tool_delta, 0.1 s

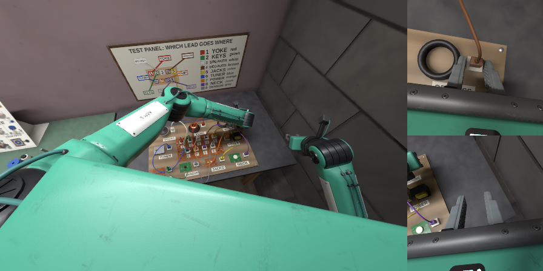R 385 500 305, 14 71 69, 99 -10 -10, 30. L 183 692 554, -13 78 62, 98 0 20, 30. Base. Camera 738, 0 85 53, 100 0 0

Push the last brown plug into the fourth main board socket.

R500500500 L500499499500500500500
